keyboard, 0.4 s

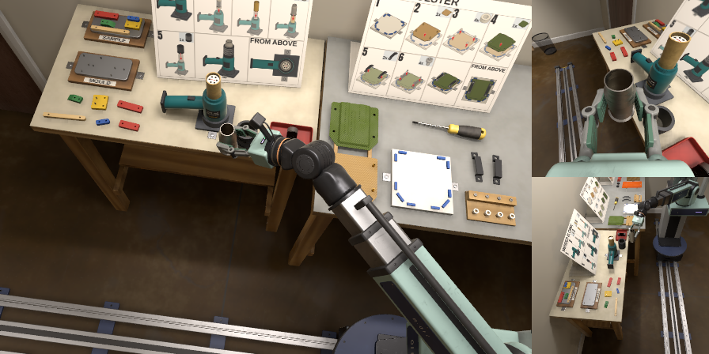R -20 901 483, -79 45 42, 47 -1 88, 41. Base. Camera 1860, 7 92 39, 100 -7 0

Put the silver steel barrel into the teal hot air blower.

> a13 r65 w66 i1 e4 j1 x10
